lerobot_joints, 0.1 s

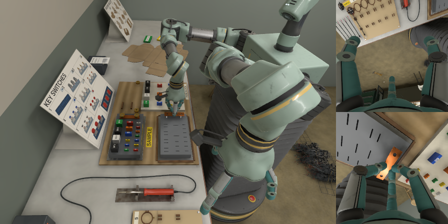R joints 95 25 -99 116 -119 98 -19, 418 -70 81, 0 0 -100, -19 -98 0, 8, tips 0 -22 146, 6 4 146, -7 4 146. L joints 114 -10 75 86 -59 -141 60, 430 439 353, 0 0 -100, 0 -100 0, 142, tips 0 82 147, 71 -41 147, -71 -41 147. Torso joints 307. Base. Camera 617 605 754, -17 -69 -70, -98 21 4
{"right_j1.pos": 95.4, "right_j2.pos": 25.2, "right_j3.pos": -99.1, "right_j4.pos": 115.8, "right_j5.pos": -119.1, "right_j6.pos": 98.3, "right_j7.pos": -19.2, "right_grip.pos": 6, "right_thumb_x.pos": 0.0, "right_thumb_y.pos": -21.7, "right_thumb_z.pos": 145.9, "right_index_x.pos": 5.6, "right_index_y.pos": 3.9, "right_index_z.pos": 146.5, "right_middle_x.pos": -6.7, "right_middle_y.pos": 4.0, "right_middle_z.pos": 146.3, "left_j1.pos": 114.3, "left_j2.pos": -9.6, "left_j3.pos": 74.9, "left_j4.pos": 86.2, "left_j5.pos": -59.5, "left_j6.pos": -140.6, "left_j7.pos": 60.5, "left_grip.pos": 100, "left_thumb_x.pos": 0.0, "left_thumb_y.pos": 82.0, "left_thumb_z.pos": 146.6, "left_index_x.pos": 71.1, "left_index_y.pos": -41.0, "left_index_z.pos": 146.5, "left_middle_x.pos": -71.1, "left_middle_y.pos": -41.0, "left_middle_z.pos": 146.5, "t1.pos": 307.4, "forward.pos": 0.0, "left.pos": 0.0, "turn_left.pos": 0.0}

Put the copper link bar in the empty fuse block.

{"right_j1.pos": 95.3, "right_j2.pos": 25.1, "right_j3.pos": -99.2, "right_j4.pos": 115.3, "right_j5.pos": -118.8, "right_j6.pos": 98.3, "right_j7.pos": -19.6, "right_grip.pos": 0, "right_thumb_x.pos": 0.0, "right_thumb_y.pos": -17.1, "right_thumb_z.pos": 144.1, "right_index_x.pos": -0.3, "right_index_y.pos": -0.6, "right_index_z.pos": 142.9, "right_middle_x.pos": -1.0, "right_middle_y.pos": 0.5, "right_middle_z.pos": 142.6, "left_j1.pos": 114.3, "left_j2.pos": -9.6, "left_j3.pos": 74.9, "left_j4.pos": 86.2, "left_j5.pos": -59.5, "left_j6.pos": -140.6, "left_j7.pos": 60.5, "left_grip.pos": 100, "left_thumb_x.pos": 0.0, "left_thumb_y.pos": 82.0, "left_thumb_z.pos": 146.6, "left_index_x.pos": 71.1, "left_index_y.pos": -41.0, "left_index_z.pos": 146.5, "left_middle_x.pos": -71.1, "left_middle_y.pos": -41.0, "left_middle_z.pos": 146.5, "t1.pos": 307.4, "forward.pos": 0.0, "left.pos": 0.1, "turn_left.pos": 0.0}
